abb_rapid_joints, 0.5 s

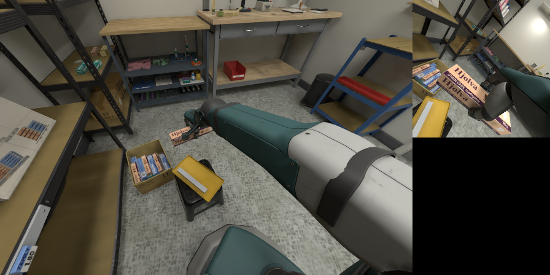R joints -63 4 106 24 -2, 296 496 716, 8 11 -99, 43 89 14, 40, tips 15 18 125, 21 73 126, 4 73 125. Torso joints 179. Base. Head 35 49. Camera 4 219 1129, 54 38 -75, 58 -81 0
MoveAbsJ [-63.0,4.5,106.4,24.3,-1.9], vmax, fine, tool0;
g_MoveTo 40.1;
Set_thumb [15.2,17.6,124.7];
Set_index [20.7,72.6,125.6];
Set_middle [4.4,72.9,125.4];
Set_torso [179.3];
Set_base [0.0,0.0,0.0];
Set_head [35.4,48.6];

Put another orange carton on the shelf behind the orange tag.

MoveAbsJ [-63.1,4.4,106.3,24.4,-1.8], vmax, fine, tool0;
g_MoveTo 25.1;
Set_thumb [16.1,31.7,122.4];
Set_index [20.3,64.9,124.3];
Set_middle [3.8,67.6,124.4];
Set_base [-0.3,-0.1,18.1];
